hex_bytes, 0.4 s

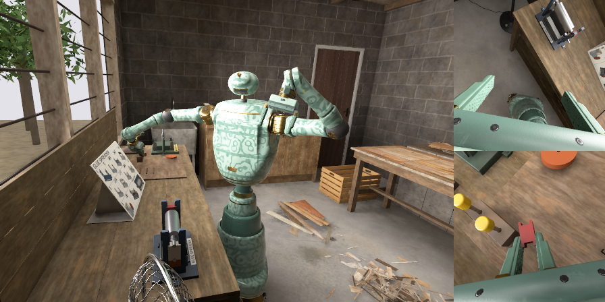R -585 535 1728, 22 82 52, 92 1 -40, 20. L 198 174 1003, -33 91 -26, -85 -16 51, 110. Base. Camera 616, 1 27 96, 100 -4 0

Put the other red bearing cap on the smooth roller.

61AA845519CC66D58BFFF800800800800800800000800800800
